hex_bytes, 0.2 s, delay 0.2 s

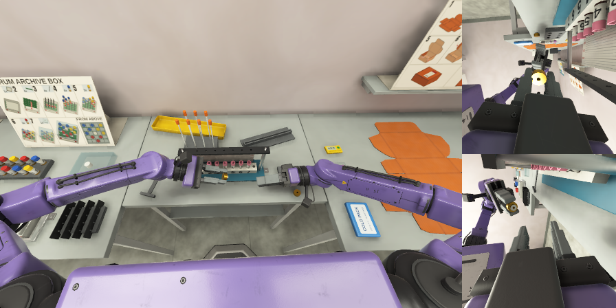R 105 547 249, -96 27 -3, 25 93 28, 41. L -29 505 249, 94 35 2, 7 -24 97, 25. Base. Head -3 56. Camera 649, 0 83 56, 100 0 0

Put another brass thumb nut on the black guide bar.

7D584178E6DE74E6C99097DA8217338A098E8ADD5D800800800800800
